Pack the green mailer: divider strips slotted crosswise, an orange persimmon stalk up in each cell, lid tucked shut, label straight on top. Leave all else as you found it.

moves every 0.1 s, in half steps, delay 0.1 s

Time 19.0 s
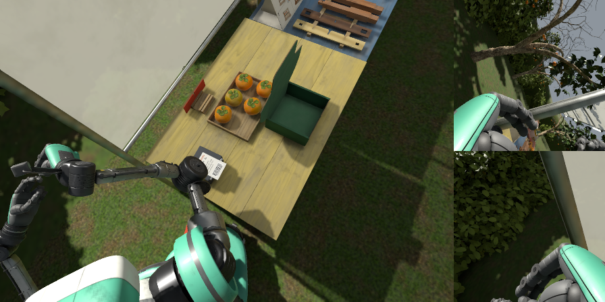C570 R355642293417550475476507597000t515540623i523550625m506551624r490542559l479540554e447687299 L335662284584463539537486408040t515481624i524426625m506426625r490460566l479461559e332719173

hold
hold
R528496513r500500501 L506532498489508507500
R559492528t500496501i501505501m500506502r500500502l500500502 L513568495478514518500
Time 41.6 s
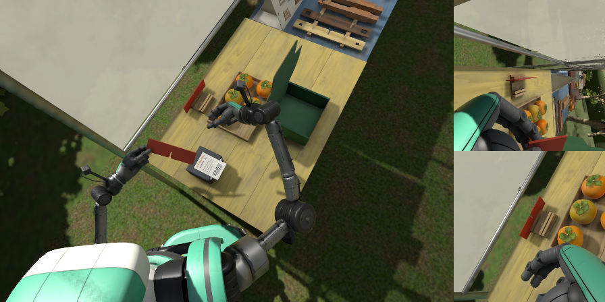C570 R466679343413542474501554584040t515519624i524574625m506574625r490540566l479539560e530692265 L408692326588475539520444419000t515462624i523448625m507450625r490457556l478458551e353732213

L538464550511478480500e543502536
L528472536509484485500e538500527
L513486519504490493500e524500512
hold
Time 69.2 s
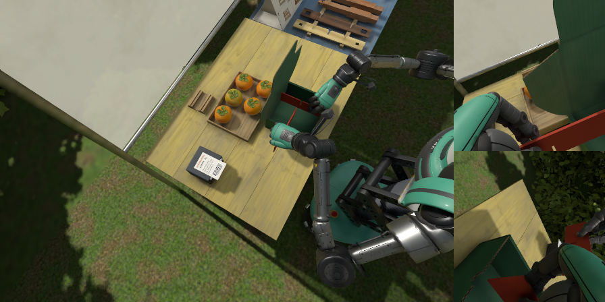C570 R561717370457589514456493410000t515539624i523552625m507551625r490543556l478542551e667700402 L528697340508595532588509453000t516462624i524449625m507449625r490457556l478458551e554689232

R500554500 L548512589
R502556499 L543518578
R502554501 L536526565500500500500
R500548500 L529538555e503516545
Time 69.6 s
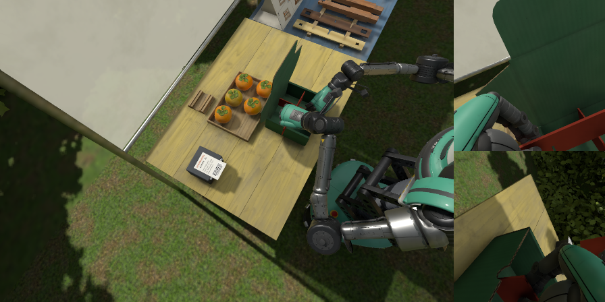C570 R561729371457589514456493410000t515539624i523552625m507551625r490543556l478542551e669704400 L538701358507595531588509453000t516462624i524449625m507449625r490457556l478458551e552696252

R500538500 L524542545
R499530498 L522542536
R502522499 L517534526
R502512499 L512522515
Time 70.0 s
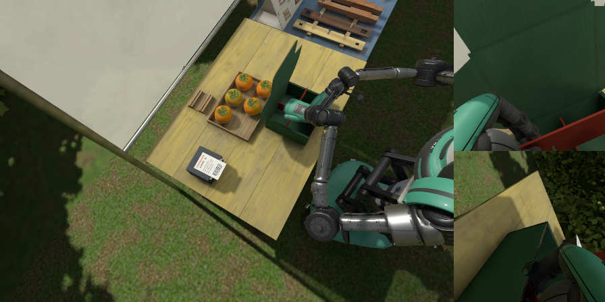C570 R561737371457589514456493410000t515539624i523552625m507551625r490543556l478542551e671708398 L543710367507595531588509453000t516462624i524449625m507449625r490457556l478458551e554701261

hold
hold
hold
hold
hold
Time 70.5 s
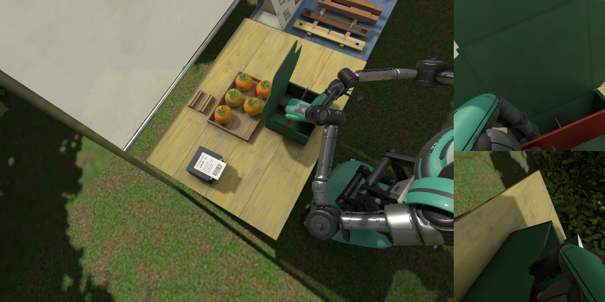C570 R561738371457589514456493410000t515539624i523552625m507551625r490543556l478542551e671708398 L544711368507595532588509453000t516462624i524449625m507449625r490457556l478458551e554701261

L499498498
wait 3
R500502500
R500506500
R500508500
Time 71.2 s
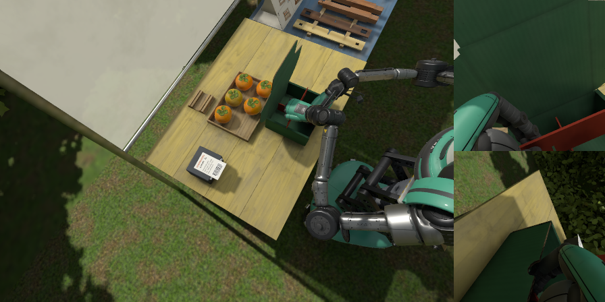C570 R561738371457589514456493410000t515539624i523552625m507551625r490543556l478542551e671708398 L544711368507595532588509453000t516462624i524449625m507449625r490457556l478458551e554701261

R500510500
R500510500
R500500500
R500498500
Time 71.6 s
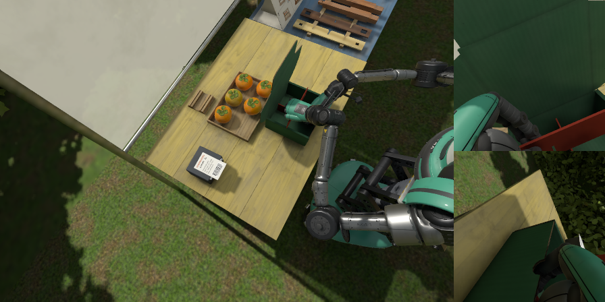C570 R561739371456589514456493410000t515539623i523552625m507551625r490543556l478542551e672708397 L544711368507595532588509453000t516462624i524449625m507449625r490457556l478458551e554701261

hold
Ri499494498m499491496
hold
hold
L501502502
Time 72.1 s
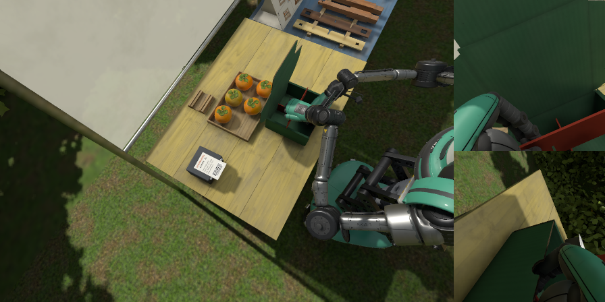C570 R561739371457589514456493410000t515539624i524552626m507551625r490543556l478542551e671708397 L544711368507595532588509453000t516462624i524449625m507449625r490457556l478458551e554701261

L508520514
L515538525
R502500499 L515544527
L512542522
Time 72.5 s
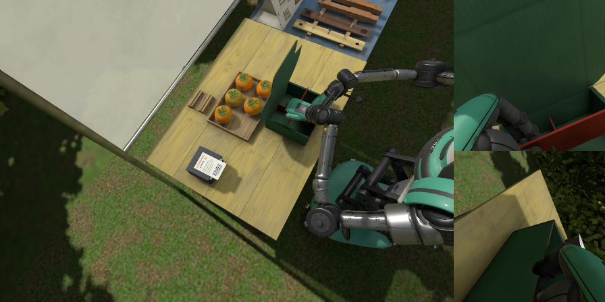C570 R561739371457589514456493410000t515539624i524552626m507551625r490543556l478542551e671708397 L545716371507595531588509453000t516462624i524449625m507449625r490457556l478458551e555703263

L507538513
L503534503
L500528500
L499528498499500502500m499509495
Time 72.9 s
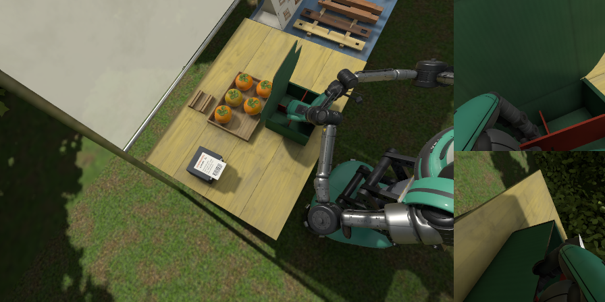C570 R561739371457589514456493410000t515539624i524552626m507551625r490543556l478542551e672708397 L547724374507595531588509453000t516462624i524449625m507449625r490457556l478458551e558706264

L502526499497500503500
L502524499
L500516500498500501500
hold
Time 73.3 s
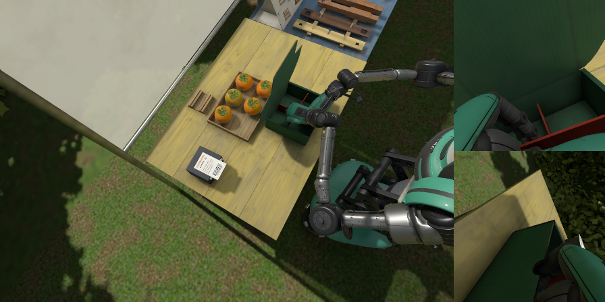C570 R561739371456589514456493410000t515538624i524552625m507551625r490543556l478542551e672708397 L547728374506595530587509452000t516462624i524450625m508448625r490457556l478458551e559707263

hold
Rm498491495
hold
L501506502498500501500
L501510502
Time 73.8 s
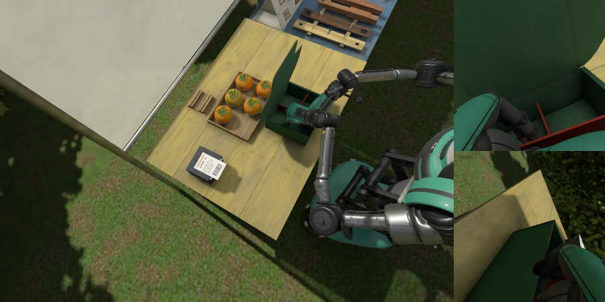C570 R561739371457589514456493410000t515538624i524552625m506551625r490543556l478542551e672708397 L547729374506595530587509452000t516462624i524450625m508448625r490457556l478458551e559707263

L498512501
L498512501
L498514501498500501500
L500514500
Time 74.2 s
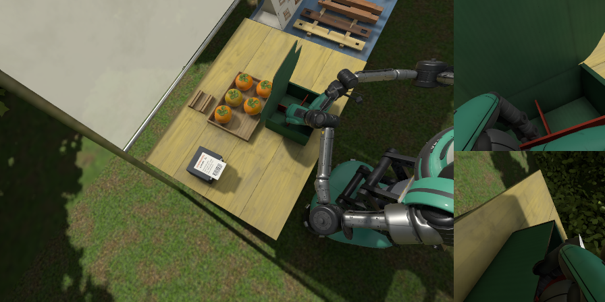C570 R561739371457589514456493410000t515538624i524552625m506551625r490543556l478542551e672708397 L547731374506595529587509452000t516462624i524450625m508448625r490457556l478458551e559708263

L500512500t503482493i497508497m497510494
hold
hold
hold
